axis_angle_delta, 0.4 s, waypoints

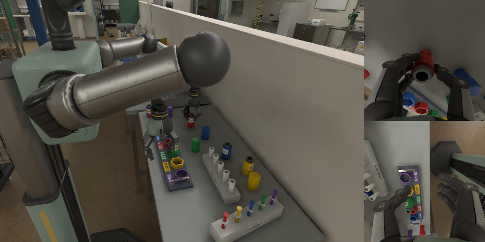R 325 -85 220, -1 0 -100, -100 -7 1, 57, tips 0 -38 145, 23 36 146, 0 37 147, -23 36 146. L 581 403 74, -3 3 -100, 72 -69 -4, 37, tips 0 26 144, 23 -16 146, 0 -29 147, -23 -15 146. Base. Camera 248 -739 721, 20 85 -49, 98 -22 2

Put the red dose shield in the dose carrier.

right position: -0.1 -0.1 0.0; rotation: 0.73 -0.67 -0.11 0.1; thumb: 0.0 0.0 0.0; index: 0.0 0.0 0.0; middle: 0.0 0.0 0.0; ring: 0.0 0.0 0.0
left position: -4.2 -5.1 4.8; rotation: -0.02 -0.04 1.00 12.7; gripper: 2.3; thumb: 0.0 -3.0 -1.3; index: 0.0 1.4 -0.6; middle: 0.0 1.7 -0.4; ring: 0.0 1.3 -0.5
base: 0.0 0.0 0.0
